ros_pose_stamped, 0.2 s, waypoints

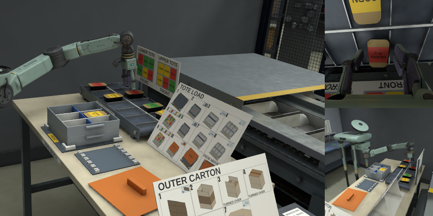R 889 24 954, 14 -1 -99, 6 100 0, 68. Base. Camera -78 -1677 1549, 54 77 -34, 84 -54 9
pose: {position: {x: 0.8888, y: 0.0242, z: 0.9543}, orientation: {x: 0.029, y: 0.997, z: -0.003, w: 0.071}}
gripper: {position: 0.0679}
base: {forward: 0.0000, left: 0.0000, turn_left: 0.000}

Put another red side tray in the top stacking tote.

pose: {position: {x: 0.8887, y: 0.0236, z: 0.9536}, orientation: {x: 0.030, y: 0.997, z: -0.003, w: 0.075}}
base: {forward: 0.0001, left: 0.0000, turn_left: 0.000}
